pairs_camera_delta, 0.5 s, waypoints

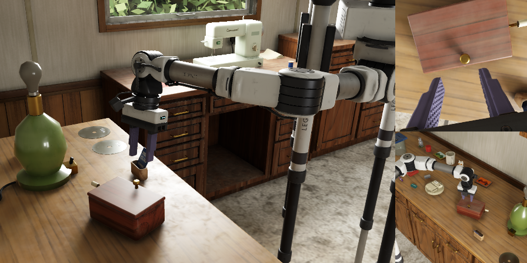R -141 56 1052, -12 96 26, -82 -24 52, 44. Camera 642, 2 -92 -39

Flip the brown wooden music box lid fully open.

position x=-7 y=+20 z=+4 rotation rx=-0.5 ry=+1.0 rz=+1.2
